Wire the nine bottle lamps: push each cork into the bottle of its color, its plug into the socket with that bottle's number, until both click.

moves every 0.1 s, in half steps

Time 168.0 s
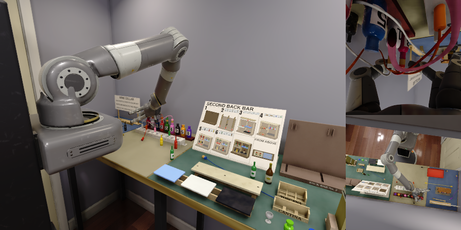C514 R455577554466557575409502458024t500475657i530622659m500522660r470624657e499474429

Rt500500501i500503497
Ri500504496
Rt500501501
hold
Rt500501501i500503497
R500498500t500500501m500501500
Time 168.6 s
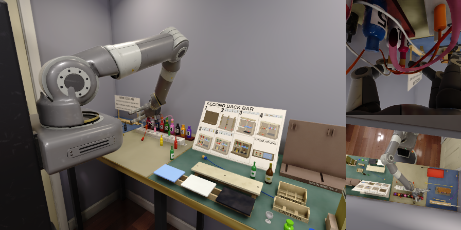C514 R455577554466557575409502458022t500476658i530621660m500522660r470624657e499474429

R501480497
R502458495499502498500t500499500
R502446481489506496500i500503497
R497450468479510493500
R499470462470512490500
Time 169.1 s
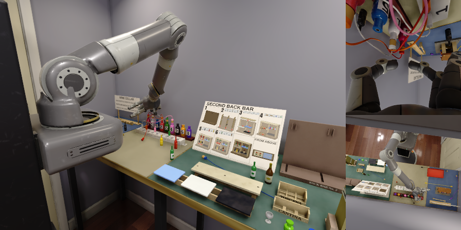C514 R456566549473566570407501463024t500475658i530620661m500522660r470624657e496462425

R496496462466514490500i500503497
R498512461465516493500
R496514462465516493500
R496514462463514494500i500503497
R496516462463514494500
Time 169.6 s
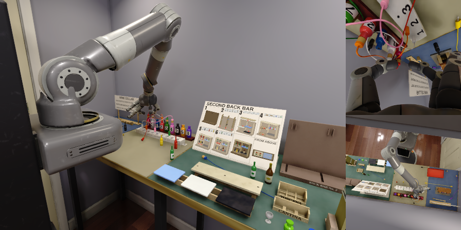C514 R455569538486587548403498476024t500475658i530618663m500522660r470624657e491456425

R499516462464514496500i500503497
R496514462464514496500i500507494
R496516462462516497500
R496516462463514498500
R496516462462514501500
